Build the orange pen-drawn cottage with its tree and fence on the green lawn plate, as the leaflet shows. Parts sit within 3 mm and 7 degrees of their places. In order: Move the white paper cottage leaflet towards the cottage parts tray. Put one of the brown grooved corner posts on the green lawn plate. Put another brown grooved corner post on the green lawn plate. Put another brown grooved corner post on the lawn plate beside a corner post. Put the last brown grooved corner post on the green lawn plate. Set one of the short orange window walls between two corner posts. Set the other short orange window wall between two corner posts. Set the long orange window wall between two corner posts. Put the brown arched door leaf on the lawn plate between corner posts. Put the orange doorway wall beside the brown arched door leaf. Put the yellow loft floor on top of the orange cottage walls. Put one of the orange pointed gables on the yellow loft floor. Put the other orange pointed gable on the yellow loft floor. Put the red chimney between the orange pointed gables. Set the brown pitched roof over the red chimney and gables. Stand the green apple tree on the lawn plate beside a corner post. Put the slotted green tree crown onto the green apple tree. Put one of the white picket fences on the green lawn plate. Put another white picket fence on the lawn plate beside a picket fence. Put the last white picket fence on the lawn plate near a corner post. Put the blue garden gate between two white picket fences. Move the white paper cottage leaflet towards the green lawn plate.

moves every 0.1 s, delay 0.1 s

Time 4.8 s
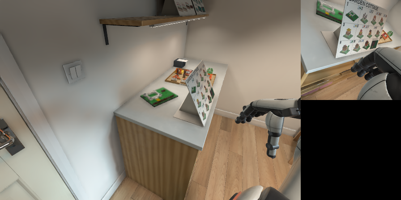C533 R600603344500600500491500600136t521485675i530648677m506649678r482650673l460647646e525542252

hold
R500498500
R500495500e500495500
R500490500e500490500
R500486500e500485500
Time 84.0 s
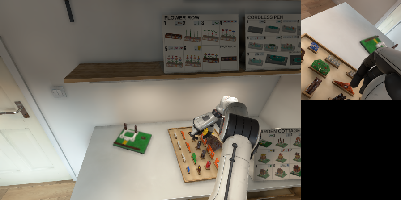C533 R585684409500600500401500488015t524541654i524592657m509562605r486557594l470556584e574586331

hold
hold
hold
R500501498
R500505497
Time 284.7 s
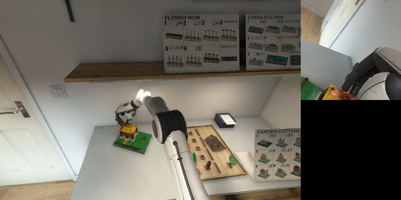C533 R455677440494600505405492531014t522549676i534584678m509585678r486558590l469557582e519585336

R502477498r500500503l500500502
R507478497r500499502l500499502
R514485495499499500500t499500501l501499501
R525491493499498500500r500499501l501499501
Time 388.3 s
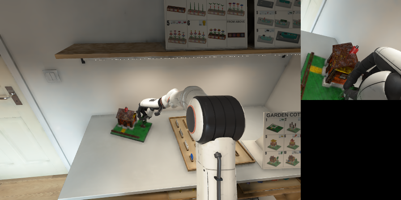C533 R492655425479597509425478562000t524571672i532588676m508545643r487547596l472549586e538554310

R501503499
R501503499
R500504499
R500504499
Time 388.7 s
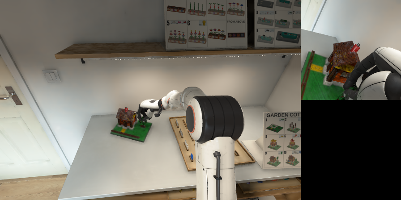C533 R492657425479597509425478562000t524571672i532588676m508545643r487547596l472549586e538555311

hold
R501501499
R501499499
hold
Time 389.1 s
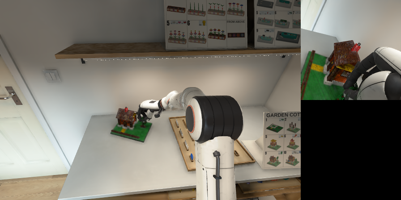C533 R492658425479597509425478562000t524571672i532588676m508545643r487547596l472549586e538555311

hold
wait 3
Rt499493501i500507500m500497494
Rt498490501i499507499m500495491
Rt496486501i498507499
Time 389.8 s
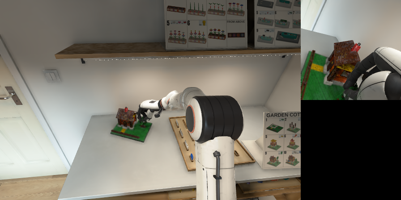C533 R492658425479597509425478562000t526569672i532591676m507545642r487547596l472549586e538555311

Rt496492502i498507499
Rt497499501i500512501m501498493
Rt497501501i500512502
Rt497501501i500507502
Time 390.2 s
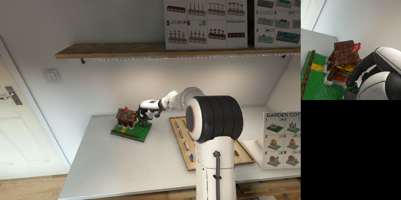C533 R492658425479597509425478562000t526566672i530603676m508543638r487547596l472549586e538555311

Rm500497493
Rt497499501i500500501
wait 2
R500495500m500497493
R500489500
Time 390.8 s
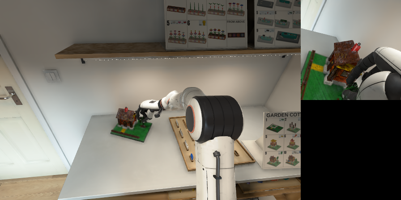C533 R492658425479597509425478562000t527568673i530608678m507543638r487547596l472549586e538555311

R501482499m501497493
R503477499m501497493
R509481501
R517489503m500497493
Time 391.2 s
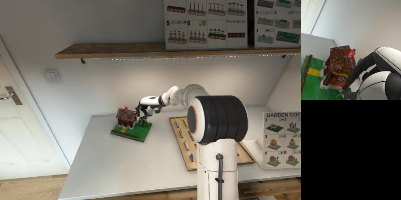C533 R494649425479597509425478562000t527568673i530608678m508543636r487547596l472549586e538553308

R527498504
R537504506m500497493
R544509508500499500500
R548512509m501497493
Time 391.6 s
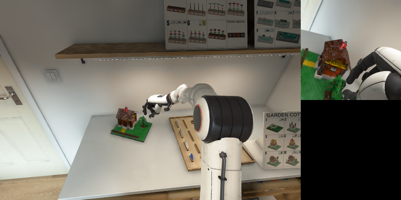C533 R506650428479597509425478562000t527568673i530608678m507543635r487547596l472549586e542554310

R550512510500497500500
R552513509500494501500m500498493
R549512509501489501500
R549512510501484501500m500498493
